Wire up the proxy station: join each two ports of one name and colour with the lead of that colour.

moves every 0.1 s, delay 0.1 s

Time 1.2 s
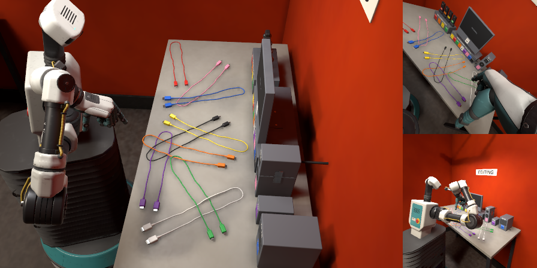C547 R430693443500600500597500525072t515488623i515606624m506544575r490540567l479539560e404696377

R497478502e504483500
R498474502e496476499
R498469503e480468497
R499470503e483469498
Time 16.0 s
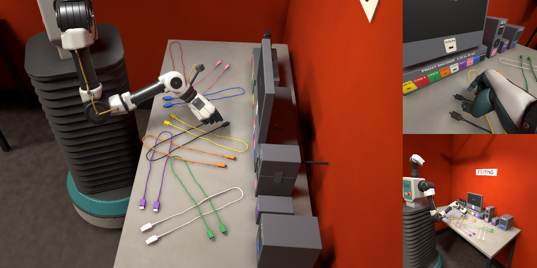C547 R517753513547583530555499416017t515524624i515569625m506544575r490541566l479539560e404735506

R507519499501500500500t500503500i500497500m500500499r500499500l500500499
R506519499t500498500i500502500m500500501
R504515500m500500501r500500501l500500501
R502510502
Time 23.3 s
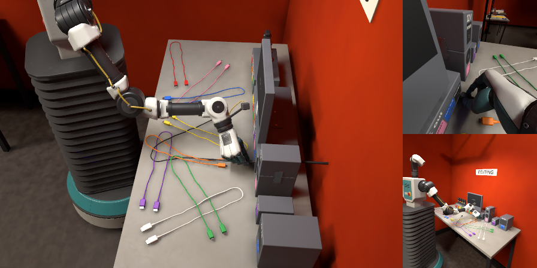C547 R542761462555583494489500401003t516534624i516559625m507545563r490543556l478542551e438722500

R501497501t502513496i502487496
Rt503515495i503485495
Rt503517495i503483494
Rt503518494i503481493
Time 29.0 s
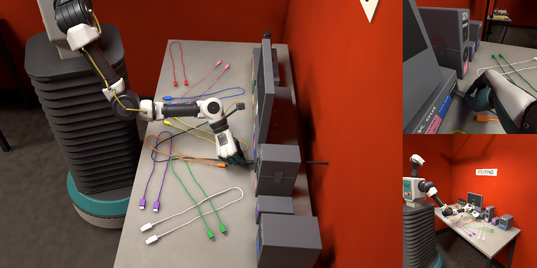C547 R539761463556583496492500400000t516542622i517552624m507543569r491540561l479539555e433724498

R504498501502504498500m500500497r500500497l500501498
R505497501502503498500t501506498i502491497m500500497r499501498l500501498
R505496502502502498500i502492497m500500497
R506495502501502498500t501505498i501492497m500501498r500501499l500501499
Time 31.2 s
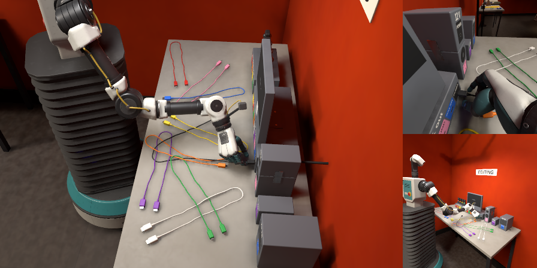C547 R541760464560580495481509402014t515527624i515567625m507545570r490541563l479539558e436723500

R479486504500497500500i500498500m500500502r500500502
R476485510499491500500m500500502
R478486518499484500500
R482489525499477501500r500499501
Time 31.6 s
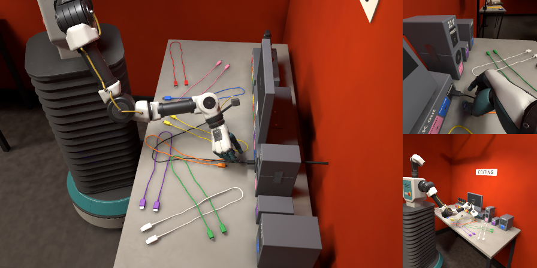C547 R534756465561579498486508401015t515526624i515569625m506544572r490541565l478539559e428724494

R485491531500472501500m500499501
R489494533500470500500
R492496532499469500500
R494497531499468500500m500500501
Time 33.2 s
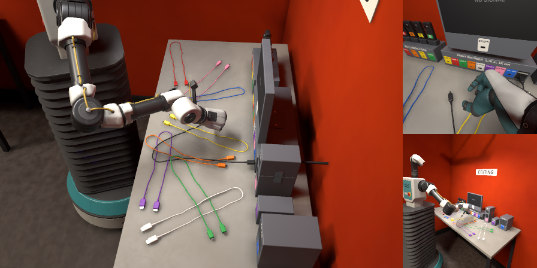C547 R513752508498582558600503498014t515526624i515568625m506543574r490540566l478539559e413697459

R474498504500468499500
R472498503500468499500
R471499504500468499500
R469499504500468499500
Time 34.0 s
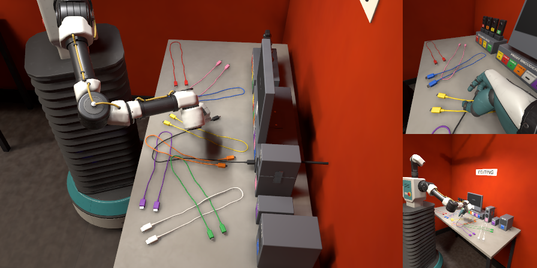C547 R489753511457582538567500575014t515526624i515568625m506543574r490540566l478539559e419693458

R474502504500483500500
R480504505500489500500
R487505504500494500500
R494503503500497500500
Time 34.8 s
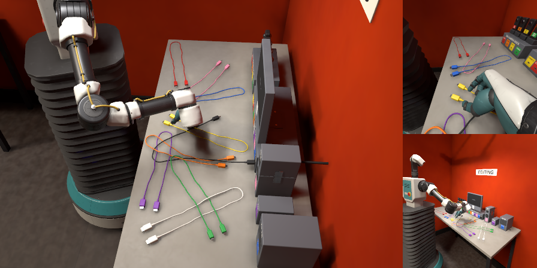C547 R476756512449582525544500590014t515526624i515568625m506543574r490540566l478539559e418696460

R484513510499503500500
R480518512499504499500
R482519511500503499500
R488517507
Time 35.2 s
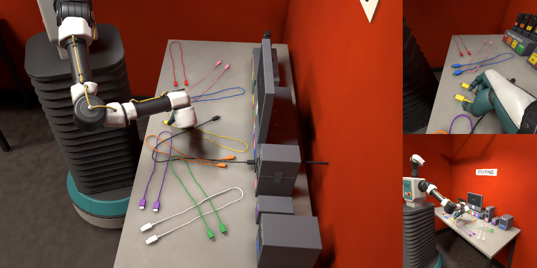C547 R472760515450583526547500588015t515526624i515568625m506543574r490540566l478539559e414696459

R494513505500501500500
R498507502
hold
hold
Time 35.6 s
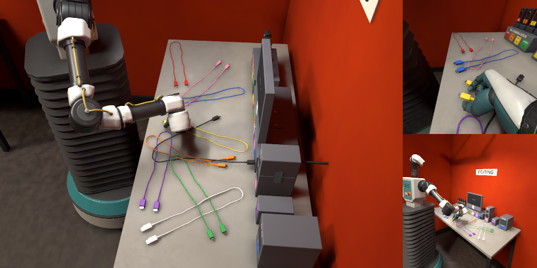C547 R468766517451583527549500587015t515526624i515568625m506543574r490540566l478539559e410700460

R500499501
hold
Rt500505500i500496500
R500500501
Rt500505500i500496500
R500500501t499505500i500496500
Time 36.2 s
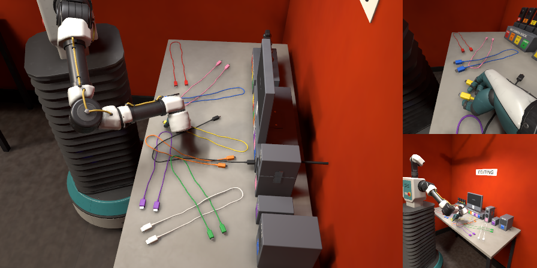C547 R468766517451583527549500587010t516529625i515565625m506543574r490540566l478539559e410700460

Ri500496500
Rt499505500i500496500
Rt499506499i501496500
Rt499506499i501495500
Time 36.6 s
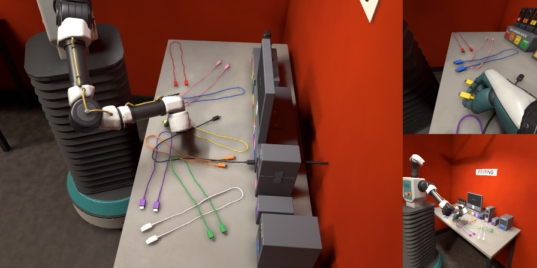C547 R468766517451583527549500587005t517532625i515561625m506543574r490540566l478539559e410700461

R500496502t498504499i500497499
R501488502t499510497i501492497m500500498r500500498l500500499
R507481503500504500500t501515495i502486495m500500497r500500497l501500497
R516478504500510500500t501510497i501491497m500500497
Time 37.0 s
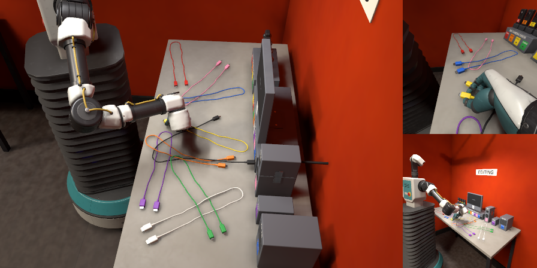C547 R469764517451583527549500587002t515534625i516560625m506544574r490540565l478539559e411699460

R524481507500516500500t501507498i501493498m500500497r500500497l501501497
R530485508500522500500m500500497r500500497
R533488509500526500500m500500497l500500498
R533491509500529500500t501508497i501492497m500500497r500501497l500500498
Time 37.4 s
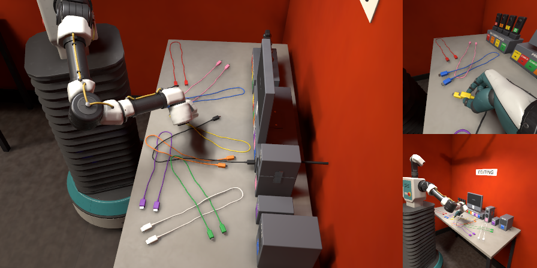C547 R480757520459583538569500572002t515534624i516560625m506544570r490540561l479540555e413691456

R532493509500530500500t502510497i502490497m500500497l500501498
R530494508500531499500t502512496i502489496m500500497r500501497l500501498
R529494507500531499500t502514496i502487496m500500497l500501498
R528494504500531499500t501515495i502486495m500500497r500501498l500501498
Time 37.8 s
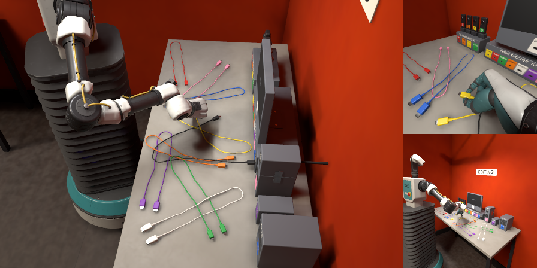C547 R493754523478583552593500538002t516534624i516560625m507544566r490541558l478541553e411692456

R527494498500531500500t502517494i503484494
R525496491499531500500i503484494m500501498r500501499
R522498484499532500500r500501499
R517499478499532499500
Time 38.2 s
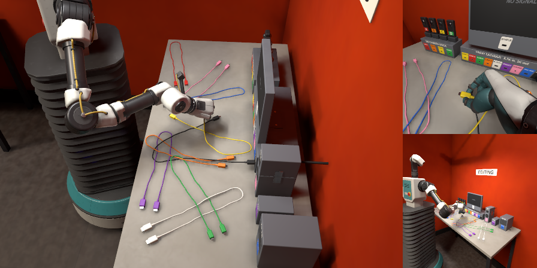C547 R505753521502583556600501496002t517535624i517560625m507545563r490542556l478542551e405705463

R512500474499531499500
R509501471499531500500
R508501469500531500500
R508501467499531500500
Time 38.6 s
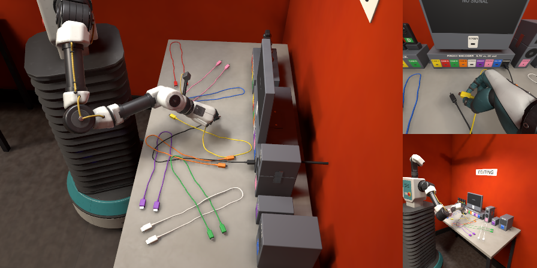C547 R511753510525583550589501455002t517535624i516560625m507545563r490542556l478542551e400712469

R508502468499528500500
R508502469499525500500
R507502470499521500500
R507500473499517500500
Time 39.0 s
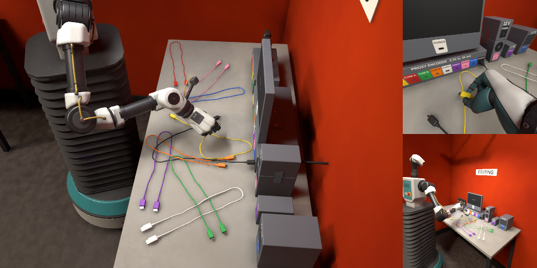C547 R515754497542583538567500425002t517535624i516560625m507545563r490542556l478542551e400716473

R506499481500511500500t502511497i501489496r499501500
R503499491t501506499i500493498
R500499498499502500500t501506498
Rt500507498m500500501
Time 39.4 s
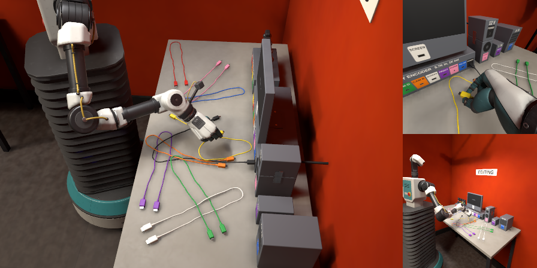C547 R517754489546583532556500417003t517534625i516560625m507545563r489543556l478542551e402716473

hold
hold
B502506500
B506517500
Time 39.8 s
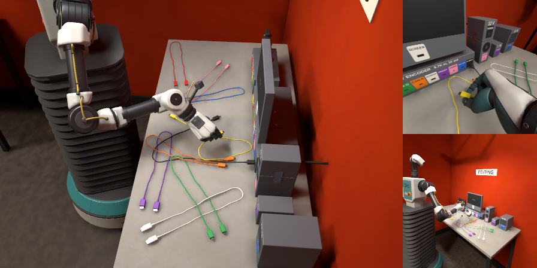C547 R516754489547583531556500417003t517534624i516560625m507545563r489543556l478542551e402717473

B511529500
B514540501
B517549501
B520555501
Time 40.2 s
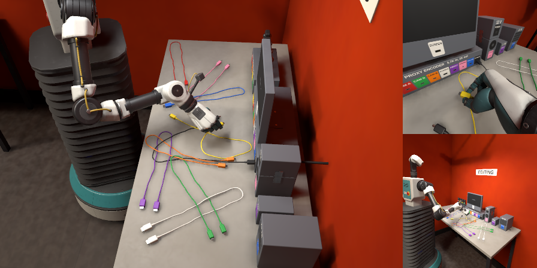C547 R517754504547583531556500417003t517534624i516560625m507545563r489543556l478542551e403718486

B521559501
B521560501
B521559501
B520554501
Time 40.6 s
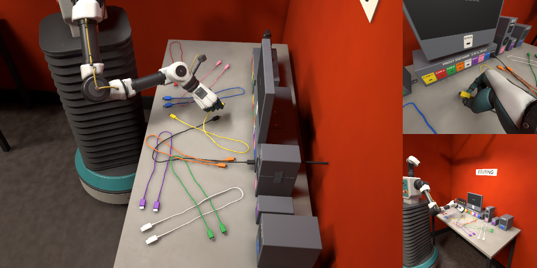C547 R520754532546583531556500417003t517534624i516560625m507545563r489543556l478542551e405717512

B517548501
B514539500
B510529500
B506517500
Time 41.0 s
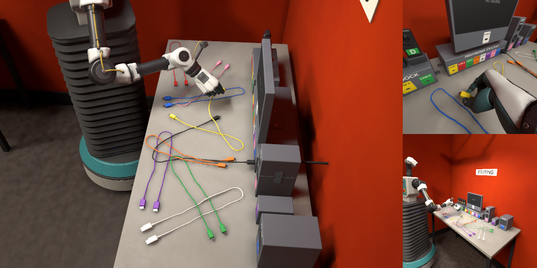C547 R521754554546583531556500417003t517534624i516560625m507545563r489543556l478542551e407717534

hold
hold
B500500500
hold
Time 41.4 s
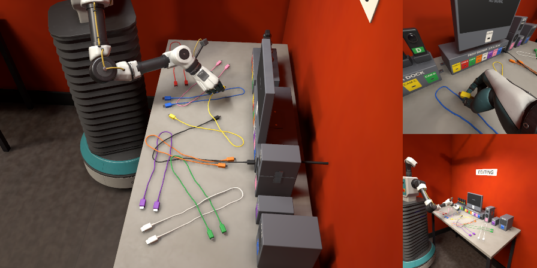C547 R521754555546583531556500417003t517534624i516560625m507545563r489543556l478542551e407717539

hold
R507500499500506500500
R515505491500512500500
R521508486500518500500
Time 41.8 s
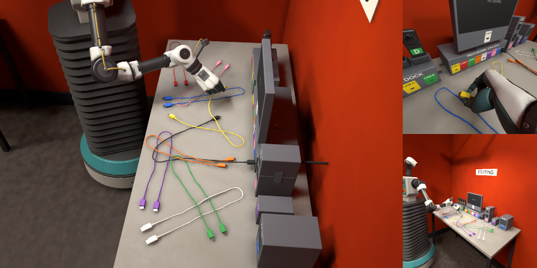C547 R523754555548583529552500415003t517534624i516560625m507545563r489543556l478542551e408718541

R523507486500522500500
R524507487500526500500t500508498i502491497
R523506490500526500500t500510497i502490496
R522506491499524500500t500511497i502488496
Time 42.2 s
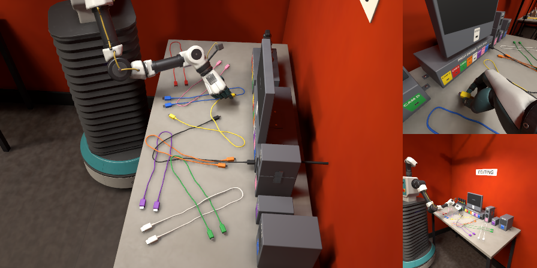C547 R533758548554583514523501403003t517534625i516560625m507545563r489543556l478542551e418727556

R522505492499521500500t501513496i502487496m500500499
R521504494500517500500t501515495i502486495
R519502496500512500500t501517494i502484494
R515500498t501514495i502486495
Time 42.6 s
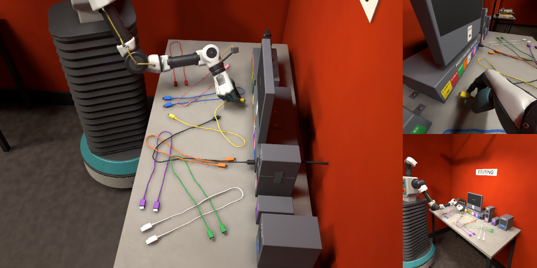C547 R542761545556583498496501400002t517535624i516559625m507545563r489543556l478542551e434728570

R511499500500502500500t500508497i501492497
R505498500t500506498i501493498
Rt501507498m500500501
hold
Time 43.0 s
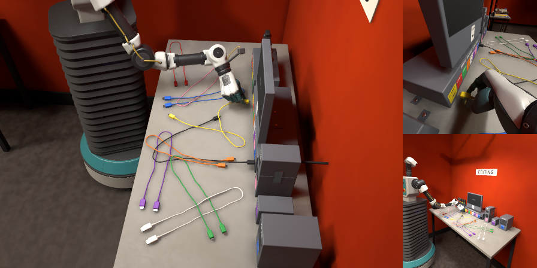C547 R546761544555583497493501400003t516534624i516559625m507545563r489543556l478542551e440726574

hold
hold
R500497505499502499500
R501496509499504499500t500509498i501492497
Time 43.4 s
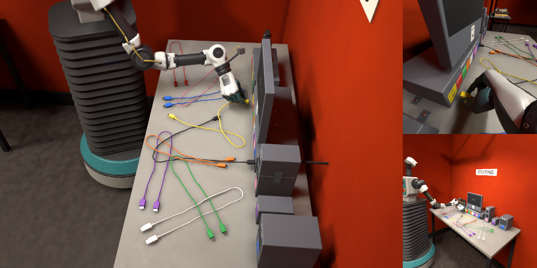C547 R546761544556583496493500400003t517534624i516560625m507545563r489543556l478542551e440726574

R503497508500503500500
R503498503t501509498m500500499
R502498500
R500498500
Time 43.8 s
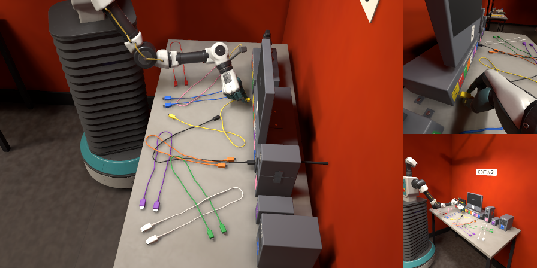C547 R547761546556583494489500401003t516534625i516560625m507545563r489543556l478542551e443726577

hold
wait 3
R498497501
hold
hold
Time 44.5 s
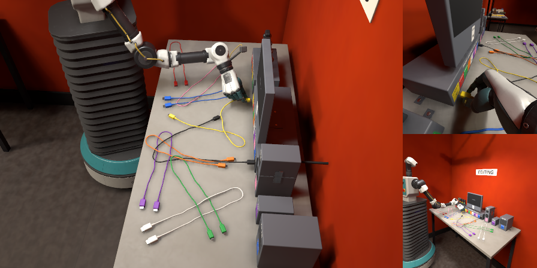C547 R547760546556583494489500401003t517534625i516560625m507545562r489543556l478542551e443726577

hold
R500498501
R501498502
R502498502
R502498501
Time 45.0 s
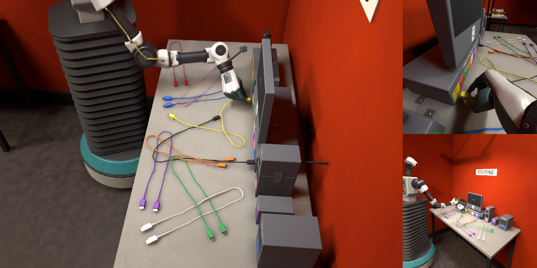C547 R548761546556583494489500401003t517534625i516560625m507545562r489543556l478542551e443726578

R502498500
R502498500
R502498501
R502498501
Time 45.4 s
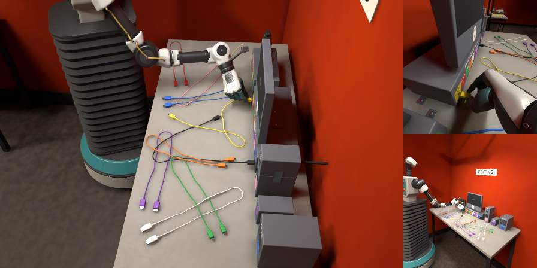C547 R549761546556583494489500401003t516534625i516560625m507545562r489543556l478542551e444725578

hold
Rt502510497i502489497
Rt502512496i502487496
Rt502514495i502485495
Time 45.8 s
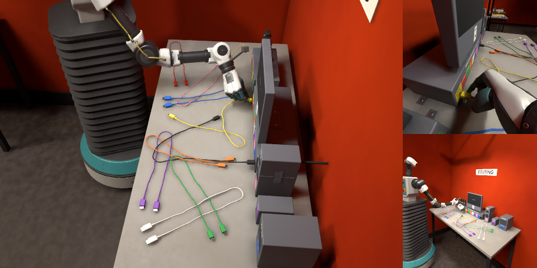C547 R549761546556583494489500401003t516535625i516560625m507545562r489543556l478542551e445725578

Rt503516495i503483494
R501498501t503521492i504478491
R502498501501501499500t503522491i504477490
R503498501501502499500t503523491
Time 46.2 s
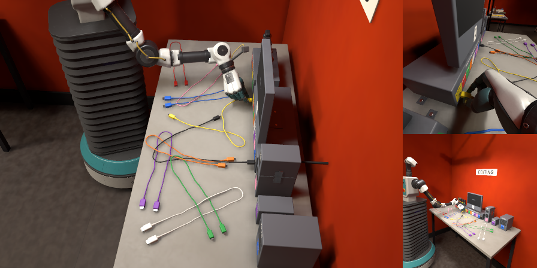C547 R550761546555583494489500401002t516535624i516559625m507545562r489543556l478542551e445725578

R503497501501502498500i503476489
R503497502
Rt506521492i500475489
Rt508522492i503477490
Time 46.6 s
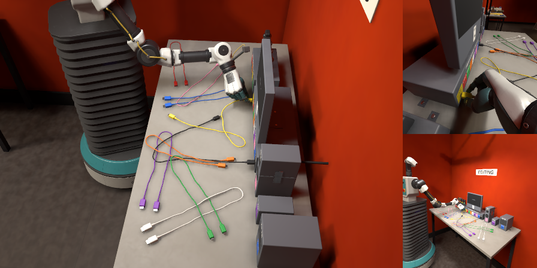C547 R551760546557582494487502401001t513536624i516560625m507545562r489543556l478542551e446724579

hold
hold
R502500502501502499500
R504500503502503499500
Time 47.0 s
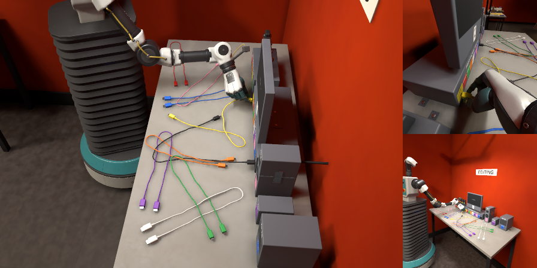C547 R551760546557582494487502401001t514536624i516559625m507545562r489543556l478542551e446724579

R505499504503503498500
R507499504503503498500
R508499503502503498500t508522491
R508499503502503498500
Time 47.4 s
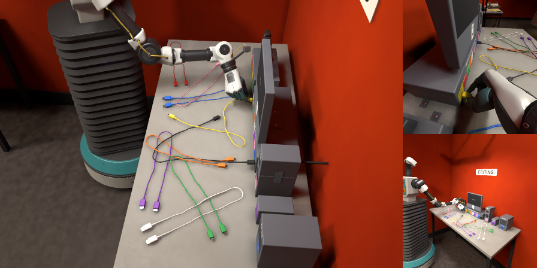C547 R551761547558581494482505402001t515536624i516560625m507545562r489543556l478542551e448723580

hold
hold
R504499502t506517494i503482493
R501498501t502506498i501494498
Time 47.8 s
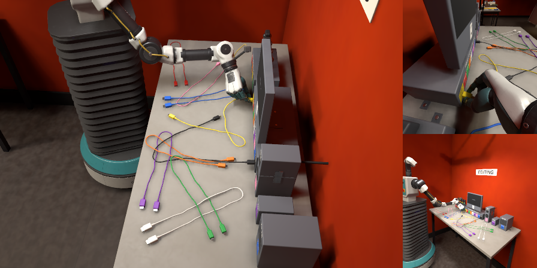C547 R552760547559581493479506402001t515536624i516560625m507545562r489543556l478542551e449723581

R500498501t500499500i500501500
Rt500497500i500503500
R499498502t500495500i500504500
R495495502t501491500i500506500m500499505r500498503l500499504
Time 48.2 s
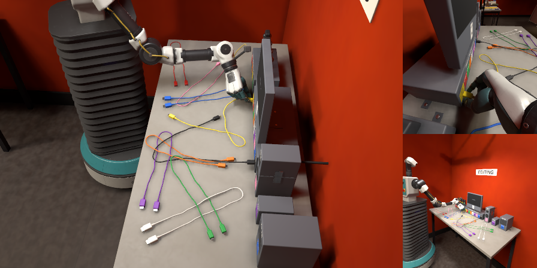C547 R552760547559581494480507402005t515534624i515564626m507545562r489543556l478542551e448723581

R486490502i500506499m500499506r500499503l500499503
R478484501t500496500i499502500m500500506r501498506l501498506
R474482500501497501500i500499500m499500506r500500504l501500503
R476481500502493504500m500500502r500500504l500500503
